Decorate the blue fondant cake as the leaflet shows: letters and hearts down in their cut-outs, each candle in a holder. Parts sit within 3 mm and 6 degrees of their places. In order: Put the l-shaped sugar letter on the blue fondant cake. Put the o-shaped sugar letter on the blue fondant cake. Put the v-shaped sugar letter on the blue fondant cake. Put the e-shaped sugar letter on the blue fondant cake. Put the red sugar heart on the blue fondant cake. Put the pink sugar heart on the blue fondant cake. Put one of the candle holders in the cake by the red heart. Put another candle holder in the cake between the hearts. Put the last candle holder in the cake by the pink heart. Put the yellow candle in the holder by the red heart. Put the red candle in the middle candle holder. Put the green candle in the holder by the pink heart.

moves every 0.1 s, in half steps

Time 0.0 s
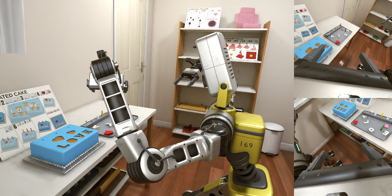C515 R555555548436562456447505584110e641573578 L466541439492547588600501509110e504574364

hold
R500496500 L500496500
R500488500e500488500 L500488500e500488500
R500476500e502474498 L500478500e500476498
R500466500e502464498 L500466500e502464498
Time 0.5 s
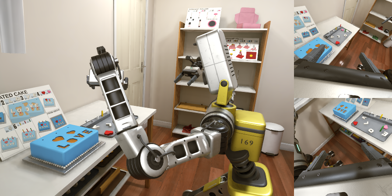C515 R555551548435562456447505584110e640570578 L466537439492547588600501509110e504571364

R500458500e496460501 L500456500e500458502
R500452500e491460504 L500450500e497456505
R500452500e491460504 L500452500e497458505
R500456500e496460501 L500458500e498460502
R500462500e502460498 L500464500e500462498
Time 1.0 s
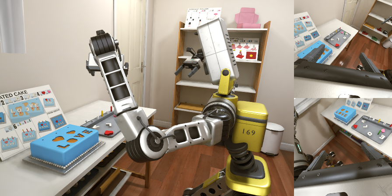C515 R555538548435562456447505584110e639559579 L466525439492547588600501509110e503559365

R500464500e504460499 L500464500e500462498
R500462500e500460500 L500460500e500460500
R500462500e500460500 L500462500e500460500
R500460500e500460500 L500462500e500462500
R500460500e500460500 L500460500e500460500
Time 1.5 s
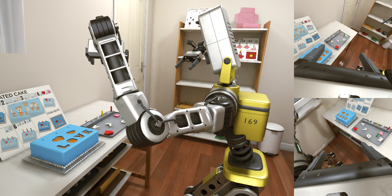C515 R555527548436562456447505584110e639548579 L466514438492548588600501509110e503548365

R500460500e500460500 L500460500e500460500
R500462500e502460500 L500460500e500460500
R500460500e500460500 L500460500e500460500
R500460500e500460500 L500460500e500460500
R500460500e500460500 L500460500e500460500
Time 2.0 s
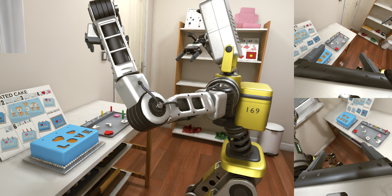C515 R555516548436562456447505584110e639536579 L466503438492548588600501509110e503537365

R500460500e500460500 L500460500e500460500
R500466500e507460497 L500466500e503464496
R500478500e513466495 L500478500e506470491
R500490498e509482496 L500490500
hold
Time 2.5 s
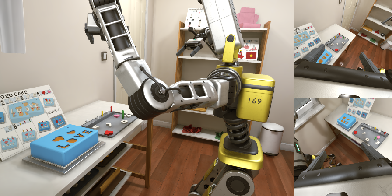C515 R555510548436562456447505584110e641527578 L466496438491547588600501509110e504529364

hold
hold
hold
hold
B500500497
B500500490
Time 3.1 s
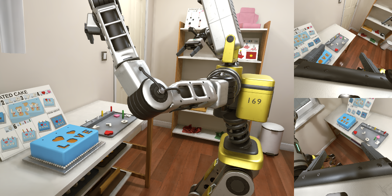C515 R556510548435562456447505585110e641528578 L466496439492547588600501508110e504529364

B500500482
B500500473
R502500502 L500498502 B500500464
B500500456
L502500502 B500500449
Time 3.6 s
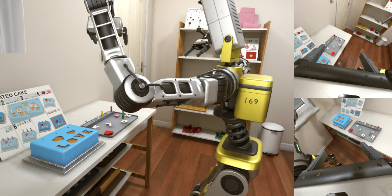C515 R569510553430562465459505591110e655528572 L465496457504547588600501495110e494529376

B500500443
B500500437
B500500432
L500500502 B500500428
B500500425
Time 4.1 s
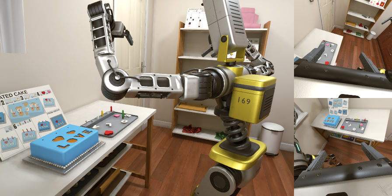C515 R595510557423562484484505599110e682528554 L470496491526548584595501470110e477529404

B500500422
B500500420
B500500420
B500500421
B500500423
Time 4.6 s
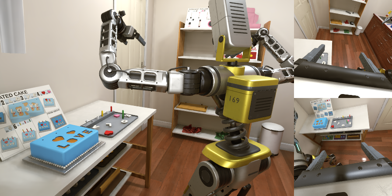C515 R626510553422562508514505599110e708528523 L487496528551548572582501442110e468529443

B500500425
B500500428
B500500432
B500500438
B500500444
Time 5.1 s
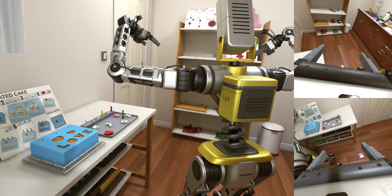C515 R651510542427562528540505592110e723528491 L510496554568548556564501423110e469529478

B500500451
B500500458
L498500498 B500500466
B500500474
B500500482
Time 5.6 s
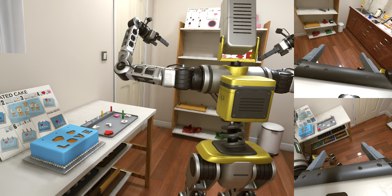C515 R662510534432562538552505585110e727528472 L525496565575548547553501415110e474529497

R498500502 L498500500 B500500491
B502500501
B509500513
B518500525
L497502504 B527501537
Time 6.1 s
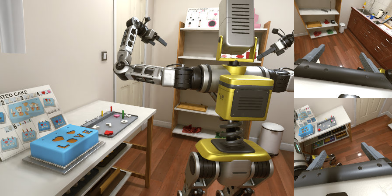C515 R659510542430562535548505588110e726527479 L519496567572547550556501417110e473529498

B534502547
R498500502 B541502556
R498500502 B546502563
L498500502 B550503569
R498500502 B553504573
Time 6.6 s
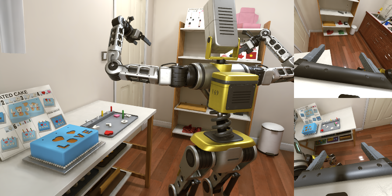C515 R633510579424562517526505596110e714527530 L491496569559548566574501433110e463529492

B555504575
B554504575
B552504573
L500500498 B549503568
B544502562
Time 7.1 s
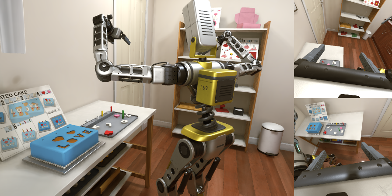C515 R592510612422562496498505600110e683527589 L459496564538547579590501456110e453529482

B538502554
B532502544
L502500498 B524501533
L502500500 B516500522
B507500510
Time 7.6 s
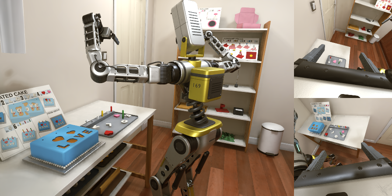C515 R569510624423562485485505599110e660527617 L444496559527547584595501469110e449529475

R506498499 L504498501
hold
hold
hold
R498502500
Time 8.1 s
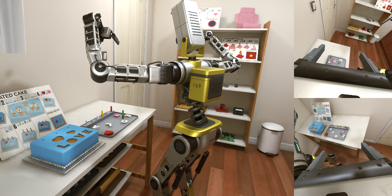C515 R570510624423562485485505599110e660527617 L444496559527547584595501468110e449529475

hold
R500500500
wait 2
L500514500498490502460
L500532498494480501460
L499550496489470502460
